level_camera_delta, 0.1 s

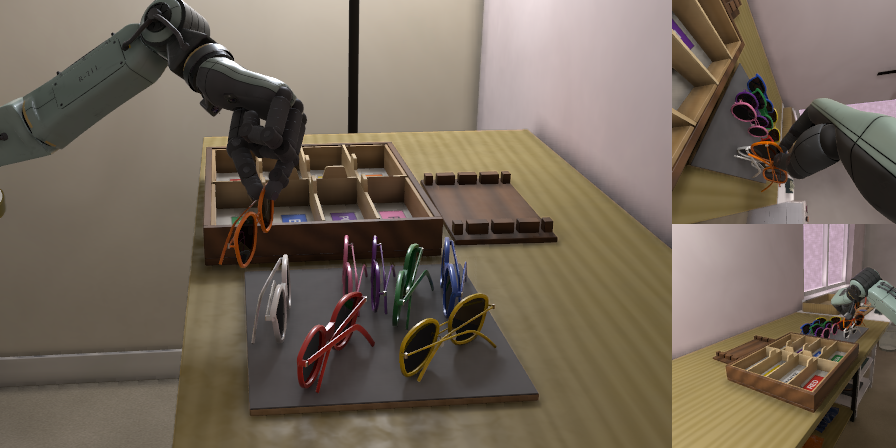R -82 331 1022, 0 71 -70, 96 -20 -20, 0, tips 20 46 148, 22 64 150, 8 52 77, -13 50 69. Base. Camera 467, 0 35 94, 100 0 0

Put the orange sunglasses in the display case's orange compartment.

R502489507500500500501t501509497i502492496m500502499r499502499
